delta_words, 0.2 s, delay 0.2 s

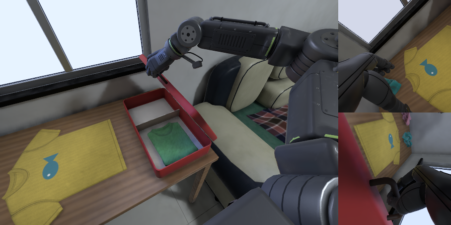R -44 294 494, -17 77 61, -86 18 -47, 0, tips 13 36 102, 17 43 104, 4 45 104, -11 47 103, -24 44 92. L -491 281 91, 0 100 0, 47 0 -88, 81, tips 13 10 103, 18 -89 104, 3 -90 105, -11 -90 102, -24 -88 86. Base. Head -28 45. Camera 630, 0 71 71, 100 0 0

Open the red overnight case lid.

R right 52 up 25 away 26 tipnear 2 cw 1 tipleft 3t502517492i500492496m500497498r501495498l500500500 L near 1 tipaway 0 B500500500 E501500
